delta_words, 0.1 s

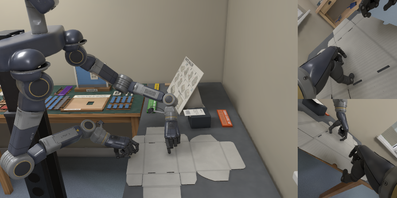R -125 715 988, 35 94 -2, 94 -35 -5, 30, tips 16 16 107, 16 78 108, 6 44 74, -10 40 66, -21 39 60. L 64 738 1071, 1 100 0, 5 0 100, 42, tips 15 -7 117, 15 -85 118, 6 -43 75, -10 -40 67, -21 -39 60. Base. Camera 749, -2 40 92, 100 5 0

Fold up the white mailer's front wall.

R right 5 down 2 near 1 tipaway 0t500500500i500500500m500500499r500500499l501500500 L left 1 down 21 away 1 tipnear 1 tipleft 1 close 4t495495501i499498501m500500501r500500500l500501499 B500500500
